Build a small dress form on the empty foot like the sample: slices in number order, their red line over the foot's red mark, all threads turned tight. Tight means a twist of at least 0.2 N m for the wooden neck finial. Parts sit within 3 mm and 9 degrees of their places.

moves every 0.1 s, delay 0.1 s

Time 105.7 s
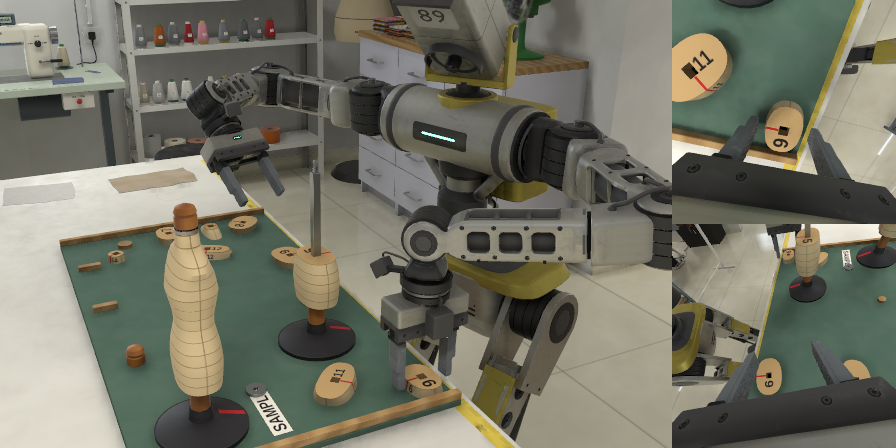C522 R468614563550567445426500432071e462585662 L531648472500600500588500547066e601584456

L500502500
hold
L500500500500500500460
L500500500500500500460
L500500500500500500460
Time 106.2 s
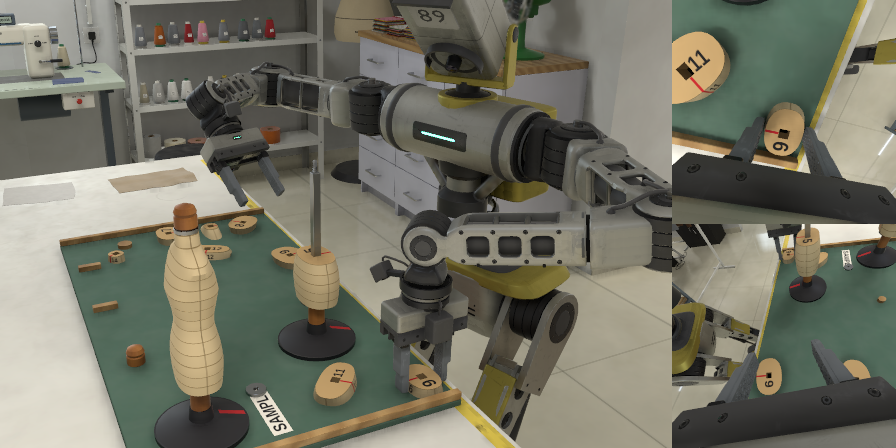C522 R468614564550567445426500432071e462585662 L531650472500600500588500547049e600585456

L500500500500500500490
L500500500500500500490
L499498500500502500490
L498497499500505500500
L498496499500510500500
L498496500500515500500
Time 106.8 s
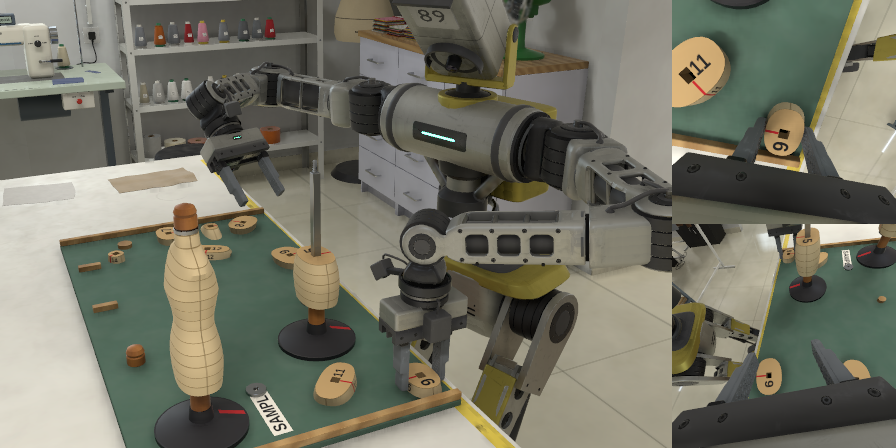C522 R468614564550567445426500432071e462585662 L530649472500600500591500542048e600585456

L498497500500517500500
L497498499500518500500
L497498500500518500500
L498498500500518500500
L498499500500519500500
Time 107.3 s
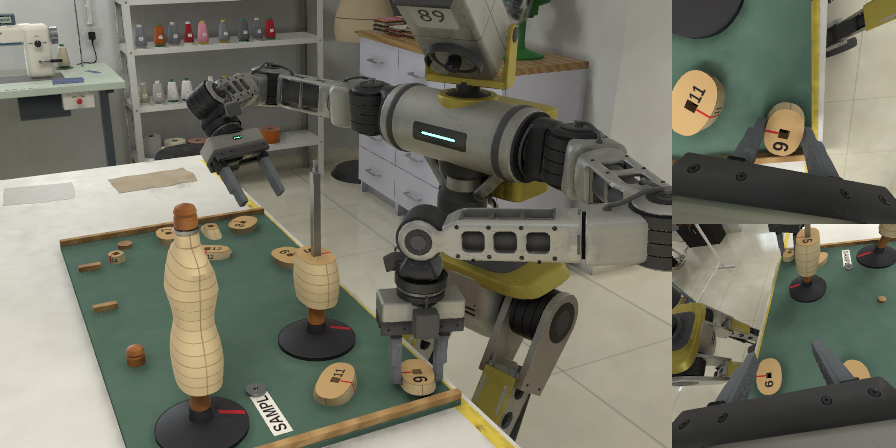C522 R468614563550567445426500432071e462585662 L529647472500600500599500513048e599584456

L498499500500519500500e498497500
L497499500500518500500
L497498500500518500500
L497499500500518500500
L497499500500518500500
